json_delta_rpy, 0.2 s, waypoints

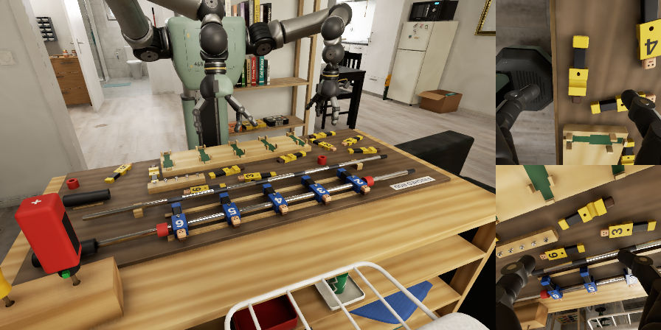R 543 -83 163, 18 -5 -98, 26 97 0, 90, tips 0 -58 145, 23 102 129, 0 51 146, -23 102 129. L 402 386 97, 0 1 -100, 100 -2 0, 91, tips 0 58 146, 23 -102 130, 0 -51 147, -23 -102 130. Base. Camera 1250 -247 424, -83 29 -47, 34 94 -2

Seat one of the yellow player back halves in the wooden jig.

{"right": {"position": {"x": -6.0, "y": 12.8, "z": -40.0}, "rotation": {"roll": 0.1, "pitch": -0.9, "yaw": -0.7}, "grip": 0.62, "thumb": {"thumb_x": 0.0, "thumb_y": 7.0, "thumb_z": 0.0}, "index": {"index_x": 0.0, "index_y": 0.3, "index_z": -0.3}, "middle": {"middle_x": 0.0, "middle_y": -5.0, "middle_z": 0.0}, "ring": {"ring_x": 0.0, "ring_y": 0.3, "ring_z": -0.3}}, "left": {"position": {"x": -2.6, "y": -1.2, "z": -8.0}, "rotation": {"roll": -0.7, "pitch": -0.1, "yaw": -0.4}, "grip": 0.59, "thumb": {"thumb_x": 0.0, "thumb_y": -7.0, "thumb_z": -1.0}, "index": {"index_x": 0.0, "index_y": -0.5, "index_z": -0.4}, "middle": {"middle_x": 0.0, "middle_y": 11.0, "middle_z": 0.0}, "ring": {"ring_x": 0.0, "ring_y": -0.5, "ring_z": -0.4}}, "base": {"forward": -0.5, "left": 0.1, "turn_left": 0.0}}
